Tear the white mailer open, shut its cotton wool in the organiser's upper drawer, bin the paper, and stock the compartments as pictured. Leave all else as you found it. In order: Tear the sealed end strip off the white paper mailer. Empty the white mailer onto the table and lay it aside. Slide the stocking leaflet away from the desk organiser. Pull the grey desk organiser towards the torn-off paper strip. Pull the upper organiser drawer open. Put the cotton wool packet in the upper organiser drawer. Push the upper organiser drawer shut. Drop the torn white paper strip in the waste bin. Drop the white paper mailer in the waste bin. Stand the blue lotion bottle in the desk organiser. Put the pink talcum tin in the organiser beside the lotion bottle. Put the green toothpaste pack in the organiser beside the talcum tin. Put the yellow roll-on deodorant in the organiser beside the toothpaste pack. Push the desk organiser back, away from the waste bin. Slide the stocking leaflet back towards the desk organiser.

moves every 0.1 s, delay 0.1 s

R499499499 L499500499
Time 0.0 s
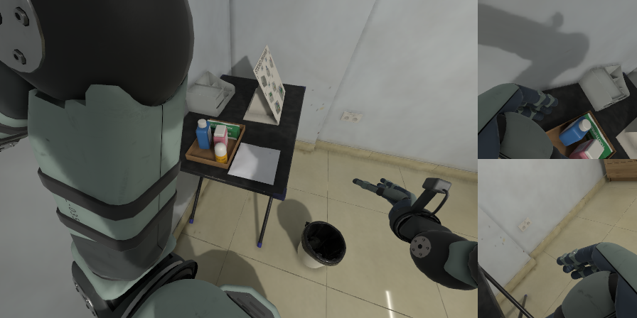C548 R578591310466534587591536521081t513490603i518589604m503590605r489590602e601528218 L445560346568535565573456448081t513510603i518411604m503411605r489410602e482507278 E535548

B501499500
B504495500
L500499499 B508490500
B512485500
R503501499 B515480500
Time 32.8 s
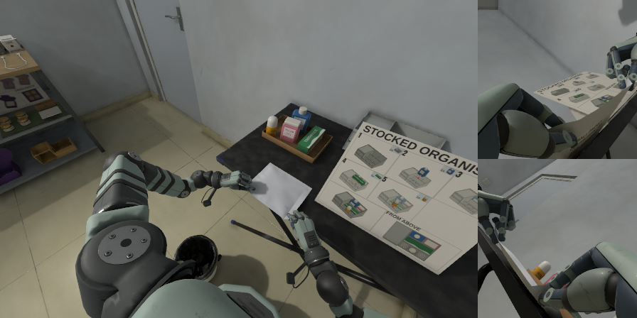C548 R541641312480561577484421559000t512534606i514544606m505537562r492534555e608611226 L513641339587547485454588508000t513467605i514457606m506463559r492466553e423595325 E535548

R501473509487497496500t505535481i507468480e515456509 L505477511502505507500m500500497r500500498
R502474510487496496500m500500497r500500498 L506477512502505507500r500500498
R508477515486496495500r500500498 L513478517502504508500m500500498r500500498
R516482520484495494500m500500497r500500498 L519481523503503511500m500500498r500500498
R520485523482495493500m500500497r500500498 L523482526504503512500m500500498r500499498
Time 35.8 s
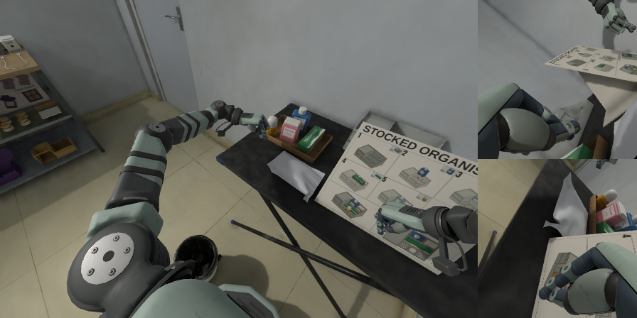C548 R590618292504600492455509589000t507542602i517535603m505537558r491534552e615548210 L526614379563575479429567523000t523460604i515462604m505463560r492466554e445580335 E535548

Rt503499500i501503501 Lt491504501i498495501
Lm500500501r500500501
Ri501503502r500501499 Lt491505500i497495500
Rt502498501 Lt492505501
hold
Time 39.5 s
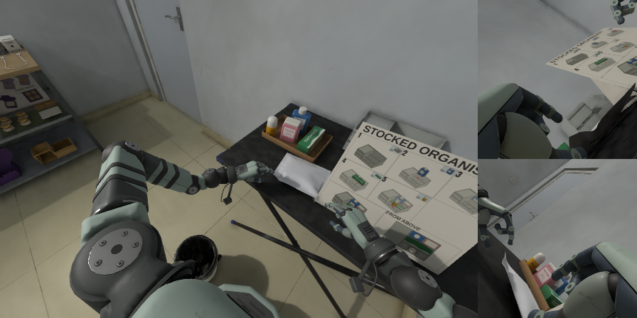C548 R564623305476571566474429566026t512513604i513566606m505537562r491534555e621580204 L527636347583554513447584491024t513485604i511434606m505464562r492466555e425588327 E535548

R486503506513502505500 L500499499
R490502504510502504500
R494501501
R498500499502500501500
hold
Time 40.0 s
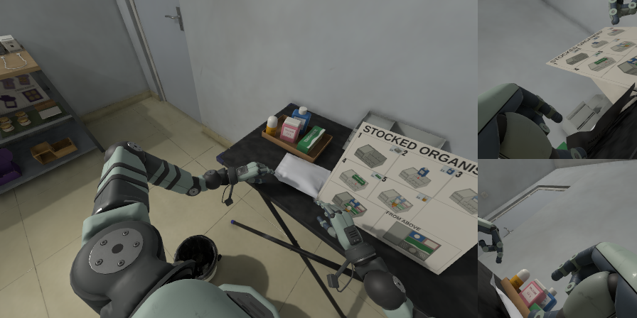C548 R559625308473556578482417553026t512513604i513566606m505537562r491534555e619593211 L527636347584553513448585491024t513485604i511434606m505464562r492466555e426589328 E535548

R500499499
L502500500t499499500i498502500
L510502502t499496500i498505500
L520504504501500499500i498506500
L524505506501500498500t500496500i498508499
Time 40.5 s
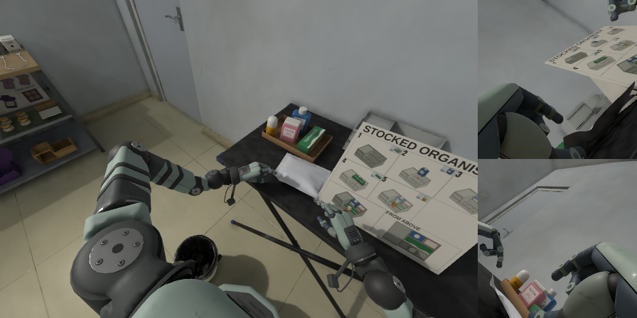C548 R559624308473556578482417553026t512513604i513566606m505537562r491534555e619593211 L530637348584553513448585491020t513482604i511437606m505464562r492466555e428590329 E535548

L524505506t500496500i498508499
L524504505500500499500i498507500
L522504505500500498500t500497500
L513503503t500496500i498506500
Lt500496500i498508499
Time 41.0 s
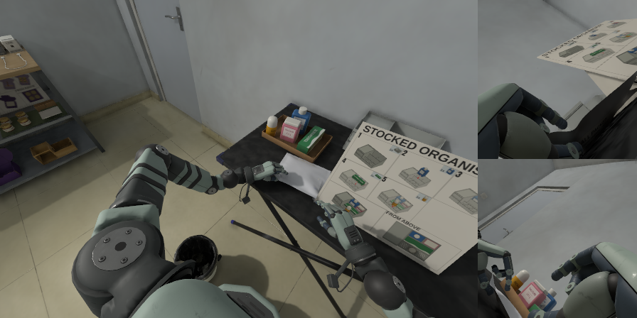C548 R558624308473556578482417553026t512513604i513566606m505537562r491534555e618593211 L543640351586550513451587492011t513478604i512446607m505464562r492466555e440596332 E535548

L500499499t500496500i499509499
Lt499495500i499508498
Lt500496500i500507498
Lt500495500i500506498
Lt500495500i499503499
